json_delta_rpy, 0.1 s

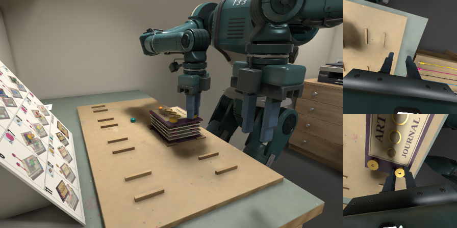R 336 135 891, 0 0 -100, -86 -50 0, 23. L 366 400 942, 0 -1 -100, 1 100 -1, 34. Base. Camera 664 649 1097, -42 -85 -32, -90 45 -1

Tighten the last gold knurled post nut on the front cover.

{"right": {"position": {"x": 0.1, "y": 0.2, "z": -0.4}, "rotation": {"roll": 0.1, "pitch": 0.3, "yaw": -0.1}, "grip": 0.13}}
